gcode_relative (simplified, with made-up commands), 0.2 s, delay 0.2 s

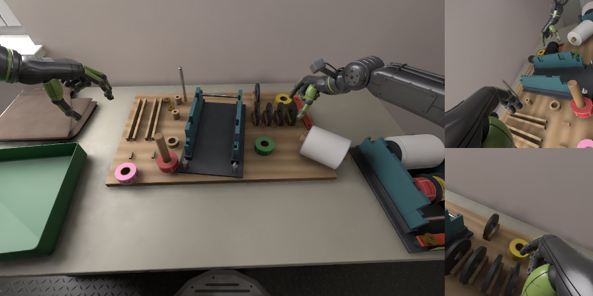R 638 -240 90, -2 34 -94, 100 4 0, 59, tips 16 -4 124, 15 98 125, 6 43 74, -10 40 67, -22 39 60. L 486 305 220, 6 -18 -98, -71 69 -17, 68, tips 15 -5 124, 24 -88 125, 6 -89 126, -10 -40 66, -22 -39 60. Base. Head 0 52. Camera 98 1 546, 62 0 -78, 0 -100 0

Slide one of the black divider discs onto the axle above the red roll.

T1 G91 G1 X-0.1 Y0.4 Z-7.7 A0.0 B-0.2 C0.0 S59.4
T2 G91 G1 X0.0 Y0.0 Z0.0 A0.0 B0.0 C0.0 S68.0
